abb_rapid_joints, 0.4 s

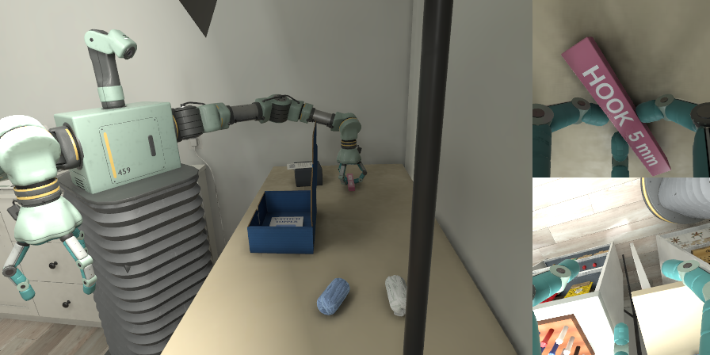R joints 107 60 -98 122 138 -112 20, 402 -290 950, -1 0 -100, 20 98 0, 95, tips 0 -56 146, 48 27 146, -48 28 147. L joints 100 81 -124 53 -98 84 -21, 339 736 791, 0 0 -100, 83 56 0, 28, tips 0 24 132, 17 -11 131, -17 -11 131. Torso joints 289. Base. Camera 1016 -377 1273, -68 66 -32, 71 70 -9
T_ROB_R: MoveAbsJ [107.5,60.3,-97.6,121.6,138.2,-112.5,19.5], vmax, fine, tool0;
T_ROB_R: g_MoveTo 95.1;
T_ROB_R: Set_thumb [0.0,-56.0,146.3];
T_ROB_R: Set_index [47.7,27.2,146.4];
T_ROB_R: Set_middle [-48.2,28.1,146.9];
T_ROB_L: MoveAbsJ [99.7,81.1,-124.5,53.3,-97.6,84.4,-21.4], vmax, fine, tool0;
T_ROB_L: g_MoveTo 27.6;
T_ROB_L: Set_thumb [0.0,24.1,132.4];
T_ROB_L: Set_index [17.2,-11.3,131.3];
T_ROB_L: Set_middle [-17.2,-11.4,131.3];
Set_torso [289.5];
Set_base [0.0,0.0,0.0];

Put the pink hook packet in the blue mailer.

T_ROB_R: g_MoveTo 95.4;
T_ROB_R: Set_index [47.9,27.5,146.4];
T_ROB_R: Set_middle [-48.3,28.1,146.9];
T_ROB_L: MoveAbsJ [116.3,84.9,-120.2,53.5,-113.8,106.2,-31.8], vmax, fine, tool0;
T_ROB_L: g_MoveTo 13.0;
T_ROB_L: Set_thumb [0.0,18.0,129.6];
T_ROB_L: Set_index [16.2,-5.4,129.3];
T_ROB_L: Set_middle [-16.2,-5.4,129.3];
